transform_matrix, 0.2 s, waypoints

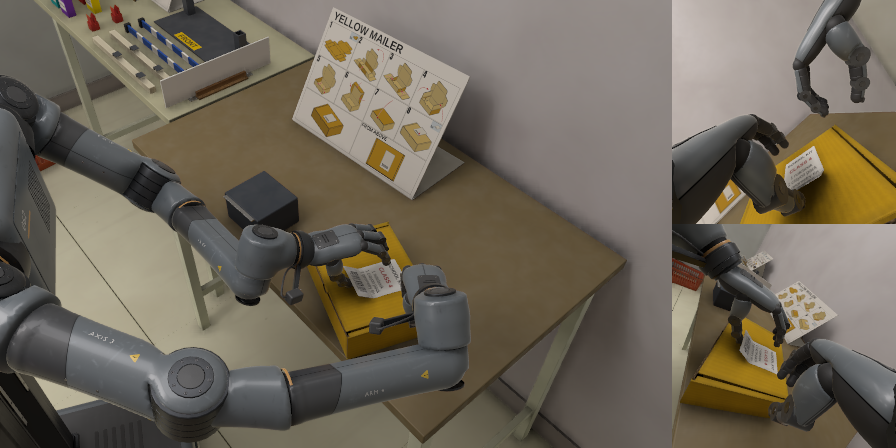R 690 -224 956, 7 19 -98, 29 94 20, 33, tips 17 22 123, 26 72 124, 6 71 124, -15 72 121. L 646 -106 935, 49 5 -87, -86 -10 -49, 64, tips 17 -6 123, 27 -86 125, 6 -86 124, -16 -86 121. Base. Camera 378 -811 1833, 20 67 -72, 96 -29 0
right matrix: -0.956 0.287 0.068 0.690 0.295 0.936 0.193 -0.224 -0.008 0.205 -0.979 0.956; gripper: 0.033; thumb: 0.017 0.022 0.123; index: 0.026 0.072 0.124; middle: 0.006 0.071 0.124; ring: -0.015 0.072 0.121
left matrix: 0.117 -0.865 0.489 0.646 -0.993 -0.105 0.053 -0.106 0.005 -0.492 -0.871 0.935; gripper: 0.064; thumb: 0.017 -0.006 0.123; index: 0.027 -0.086 0.125; middle: 0.006 -0.086 0.124; ring: -0.016 -0.086 0.121
base: 0.000 0.000 0.000

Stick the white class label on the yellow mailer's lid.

right matrix: -0.956 0.287 0.068 0.690 0.295 0.936 0.194 -0.225 -0.008 0.205 -0.979 0.956; thumb: 0.016 0.022 0.124; middle: 0.006 0.072 0.124
left matrix: 0.118 -0.895 0.430 0.647 -0.993 -0.108 0.047 -0.105 0.005 -0.433 -0.902 0.934; thumb: 0.016 -0.006 0.123; ring: -0.016 -0.087 0.121
